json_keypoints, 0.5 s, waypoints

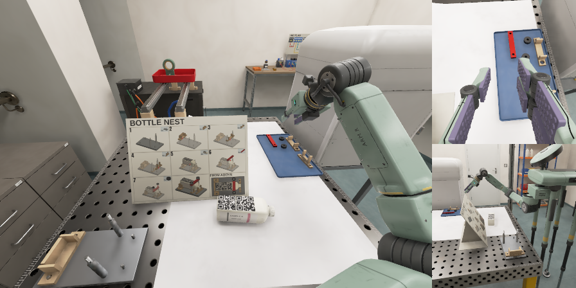R 783 -276 252, 71 -1 -71, -2 -100 0, 35. Base. Head 0 34. Camera 244 0 503, 83 0 -56, 0 -100 0
{"arm": {"points": [698.3, -274.3, 336.9, 783.6, -248.4, 251.9, 782.3, -303.7, 251.8]}, "base": [0.0, 0.0, 0.000], "head": [-0.001, 0.600]}

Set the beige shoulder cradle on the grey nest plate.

{"arm": {"points": [800.8, -401.4, 225.7, 883.7, -370.7, 140.0, 886.0, -425.9, 140.2]}, "base": [-0.1, 0.0, 0.000]}
